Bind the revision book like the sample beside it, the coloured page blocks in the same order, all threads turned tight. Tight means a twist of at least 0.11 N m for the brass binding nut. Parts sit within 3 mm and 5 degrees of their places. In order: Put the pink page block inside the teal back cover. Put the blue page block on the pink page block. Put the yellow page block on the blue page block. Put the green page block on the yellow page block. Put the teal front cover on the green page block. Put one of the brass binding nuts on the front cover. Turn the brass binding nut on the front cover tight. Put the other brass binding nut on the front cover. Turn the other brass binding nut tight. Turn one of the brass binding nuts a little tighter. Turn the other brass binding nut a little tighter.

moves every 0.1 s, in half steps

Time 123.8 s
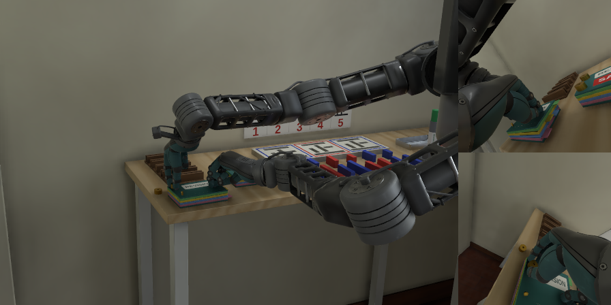C517 R470623584499600500467500595011t516534624i524559625m505561624r490543556e555577610 L494623586442574535563567462000t516452622i525450626m507450626r490459562e564590474

Rm501496498
hold
Rt500506498i499496498m500498499
R504502499499494497500t500501500i500499500m499500500
R504500499499490497500t500498500i500502500m499502500
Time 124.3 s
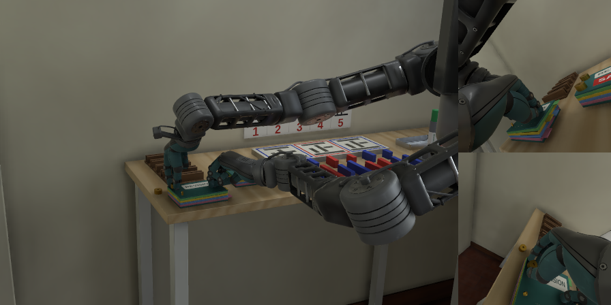C517 R470623584500600500466500594013t516533624i524560625m505562624r490543556e555577611 L494623586442574535563567462000t516452622i525450626m507450626r490459562e564590474

R504500501500488500500t500496500i500504500m500504500
R504500501500472500500t500494500i500507500m500506500r500499502
R503500499500440500500t500494500i499507500m501504501r500499505e507522578
R502500501500414500500i500504500r500498507
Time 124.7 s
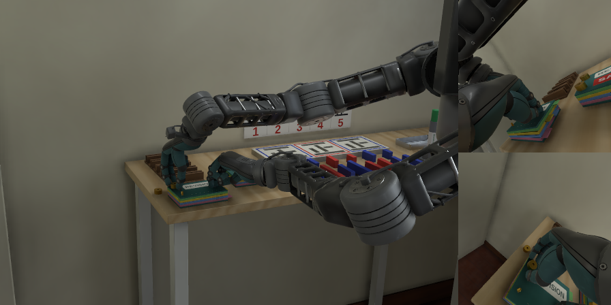C517 R470623584500600501438499579026t515527624i524568625m506567625r490542559e556580620 L494623586442574535563568462000t516452622i525450626m507449626r490459562e564590474

R504502501500404500500i500501500r500498506
R503500499500404500500r500499505e523510598
R503500499497404501500m500501500
R502498501497404501500
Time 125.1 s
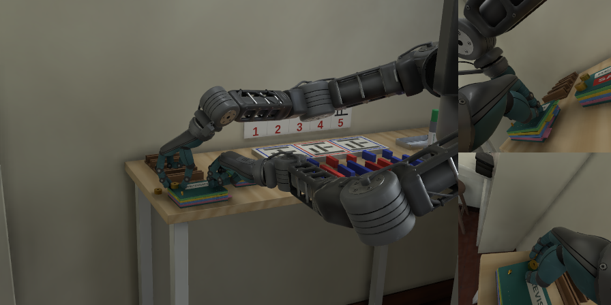C517 R471623584500600500402500519027t515526624i524568625m506568625r490540565e560583640 L494623586442574535563568462000t516452622i525450626m507450626r490459562e564590474

R502498501499404502500r500500501
R501498498499406502500
R500498500497410501500e507484530
R499498502498412499500
